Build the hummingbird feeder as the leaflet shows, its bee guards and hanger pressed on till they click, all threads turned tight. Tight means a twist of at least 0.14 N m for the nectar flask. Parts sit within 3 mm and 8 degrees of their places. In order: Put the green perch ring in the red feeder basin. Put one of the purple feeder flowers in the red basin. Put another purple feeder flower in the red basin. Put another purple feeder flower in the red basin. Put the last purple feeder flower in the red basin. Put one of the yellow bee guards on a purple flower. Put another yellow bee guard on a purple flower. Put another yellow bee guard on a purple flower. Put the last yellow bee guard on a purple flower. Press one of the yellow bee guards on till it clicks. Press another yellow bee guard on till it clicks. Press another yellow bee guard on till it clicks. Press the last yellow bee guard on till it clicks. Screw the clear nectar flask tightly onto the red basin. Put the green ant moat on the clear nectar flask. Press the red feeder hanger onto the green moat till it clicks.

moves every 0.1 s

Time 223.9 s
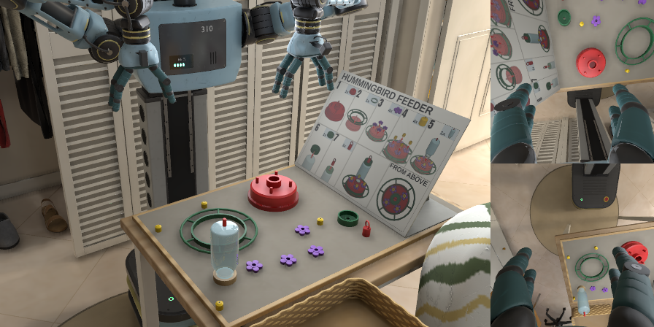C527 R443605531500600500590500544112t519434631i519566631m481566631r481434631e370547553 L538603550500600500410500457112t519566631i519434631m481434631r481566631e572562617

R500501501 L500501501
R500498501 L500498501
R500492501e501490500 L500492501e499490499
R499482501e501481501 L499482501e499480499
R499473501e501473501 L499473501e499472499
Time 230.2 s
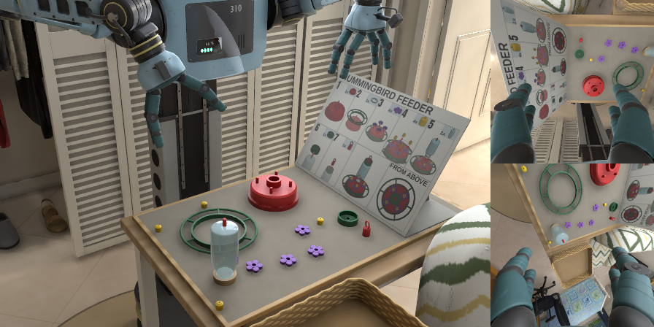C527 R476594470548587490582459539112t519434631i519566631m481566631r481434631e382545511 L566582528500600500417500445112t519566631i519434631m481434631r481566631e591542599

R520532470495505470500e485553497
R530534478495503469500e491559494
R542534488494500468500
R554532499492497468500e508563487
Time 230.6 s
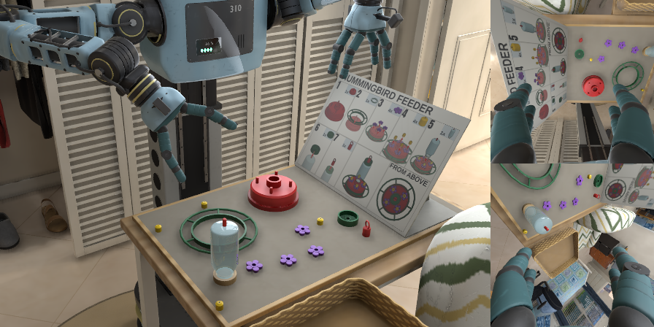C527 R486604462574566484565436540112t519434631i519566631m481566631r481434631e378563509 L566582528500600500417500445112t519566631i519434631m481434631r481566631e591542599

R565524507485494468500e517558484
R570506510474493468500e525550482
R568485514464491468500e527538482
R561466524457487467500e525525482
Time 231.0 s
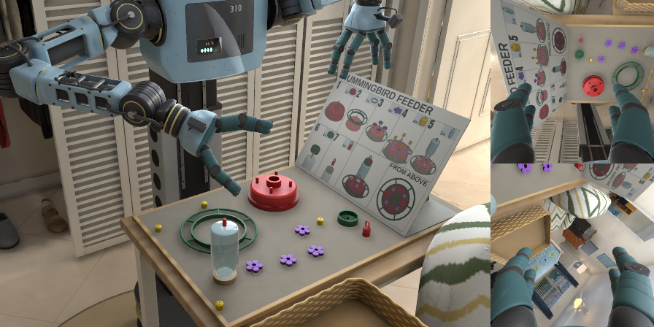C527 R507605463592532477540434563112t519434631i519566631m481566631r481434631e384581504 L566582528500600500417500445112t519566631i519434631m481434631r481566631e591542599

R553455542455480467500e524515484
R545453565454472468500e526509483
R535460589455464470500e526505483
R523474608456457474500e527502483
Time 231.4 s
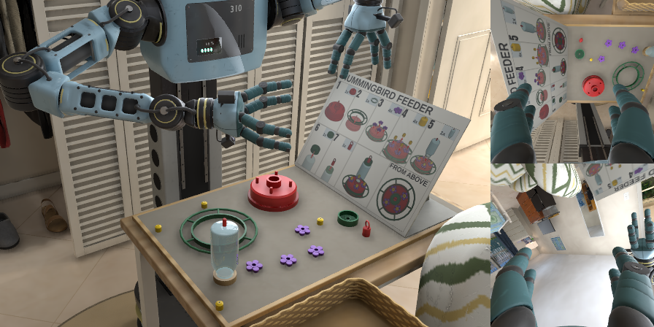C527 R522590481600493499499468595112t519434631i519566631m481566631r481434631e392585498 L566582528500600500417500445112t519566631i519434631m481434631r481566631e591542599

R508491615458452480500e526499484
R495509612459450488500e525494484
R483527601459451496500e523493486
R473544586458453504500e521490487
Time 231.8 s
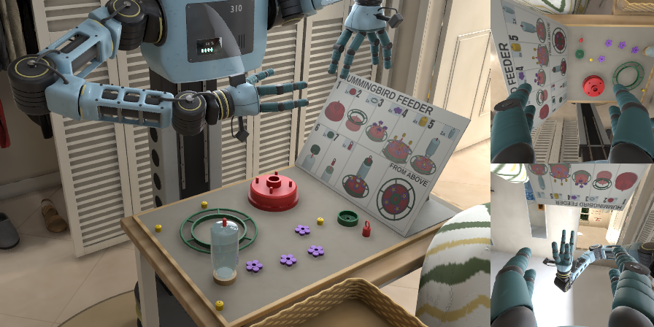C527 R523590513588490546455508589112t519434631i519566631m481566631r481434631e399585494 L566582528500600500417500445112t519566631i519434631m481434631r481566631e591542599

R467558568457457510500e520488488
R463569549456461514500e521486488
R461575528455465518500e519487489
R460576508455470520500
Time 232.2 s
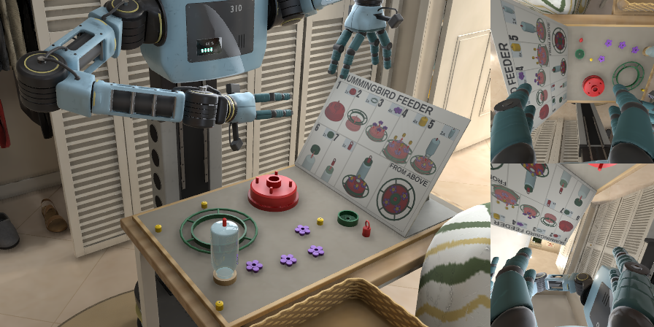C527 R511613533556534576417533546112t519434631i519566631m481566631r481434631e405582490 L566582528500600500417500445112t519566631i519434631m481434631r481566631e591542599

R461573489454475521500
R464567474454480521500
R468559462455485520500
R473549454457489518500
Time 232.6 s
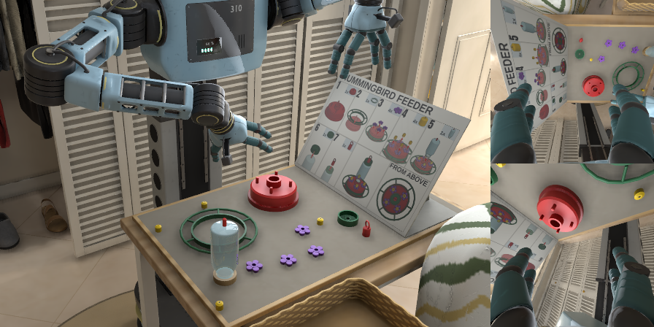C527 R499635526527576559404525512112t519434631i519566631m481566631r481434631e409578488 L566582528500600500417500445112t519566631i519434631m481434631r481566631e591542599

R477539449459492516500
R481530448462494514500
R484522450465496512500
R486515454468497511500
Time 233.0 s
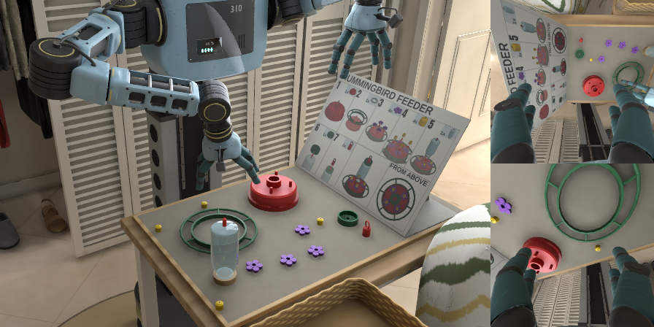C527 R493644512512595531401513498112t519434631i519566631m481566631r481434631e413574486 L566582528500600500417500445112t519566631i519434631m481434631r481566631e591542599

R488510460473498509500
R491506467478498507500
R494503475483499505500
R496502484488499503500
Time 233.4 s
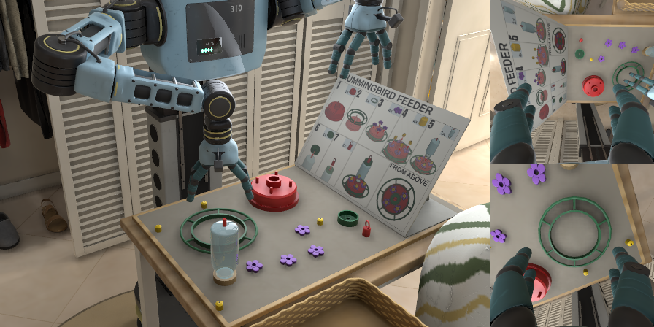C527 R489647500502600506400502494112t519434631i519566631m481566631r481434631e415572485 L566582528500600500417500445112t519566631i519434631m481434631r481566631e591542599

R497501491
hold
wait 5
R500501502
hold
